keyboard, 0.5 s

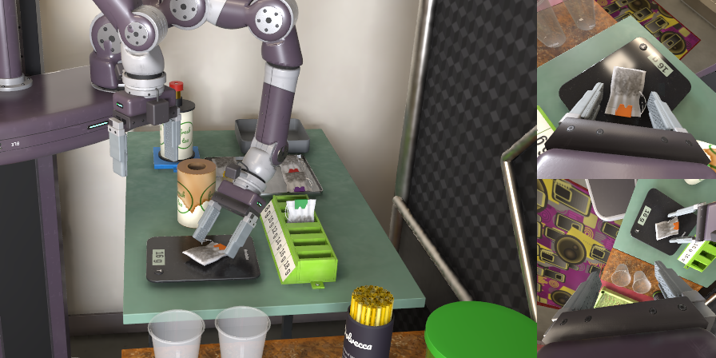R -183 512 1153, 0 100 0, 72 0 69, 94. L -71 751 1297, -45 72 -52, -75 1 66, 78. Base. Camera 793, 2 42 91, 100 -5 0

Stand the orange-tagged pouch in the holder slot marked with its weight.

L> d2 w3 k2 j1
